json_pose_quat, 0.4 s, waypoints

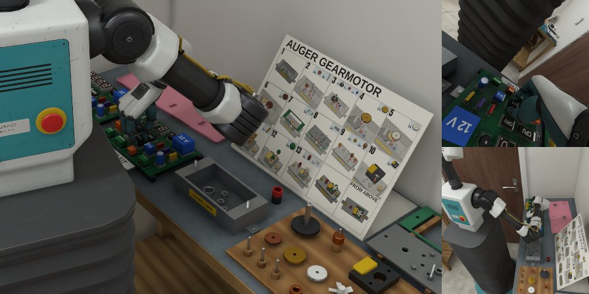R 290 -320 39, 1 0 -100, -26 96 -1, 3, tips 16 33 124, 16 58 125, 7 44 68, -10 41 60, -21 40 54. Base. Camera -1057 158 1039, 72 -37 -58, -42 -91 6
{"arm": {"position": [0.290, -0.320, 0.039], "rotation": [0.007, -0.134, 0.991, -0.003], "gripper": 0.003, "thumb": [0.016, 0.033, 0.124], "index": [0.016, 0.058, 0.125], "middle": [0.007, 0.044, 0.068], "ring": [-0.010, 0.041, 0.060], "little": [-0.021, 0.040, 0.054]}, "base": [0.000, 0.000, 0.000]}

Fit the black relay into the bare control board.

{"arm": {"position": [0.288, -0.320, 0.024], "rotation": [0.006, -0.133, 0.991, -0.003], "gripper": 0.000, "thumb": [0.020, 0.070, 0.106], "index": [0.023, 0.022, 0.104], "middle": [0.007, 0.045, 0.063], "ring": [-0.010, 0.042, 0.057], "little": [-0.022, 0.042, 0.052]}}
